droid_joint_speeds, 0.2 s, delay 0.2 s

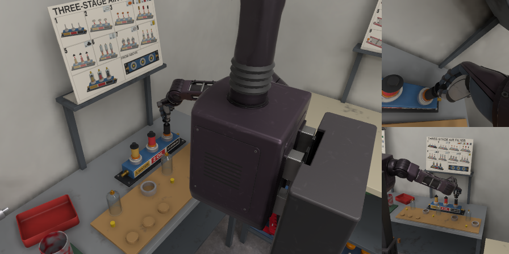R joints 32 56 -40 78 35 -55 51, 535 -426 162, 0 0 -100, 87 -50 0, 9, tips 13 28 104, 20 50 105, 5 51 105, -8 35 49, -18 34 45. Torso joints 851. Base. Camera -91 410 852, 42 -70 -58, -85 -53 2

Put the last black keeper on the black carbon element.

[-0.03, -0.02, 0.00, -0.02, -0.02, 0.03, 0.01, 1.00, 0.000, 0.000, 0.000, 0.000, 0.000, 0.000, 0.000, 0.000, 0.000, 0.000, 0.000, 0.000, 0.000, 0.000, 0.000, 0.000, 0.000, 0.000, 0.00]
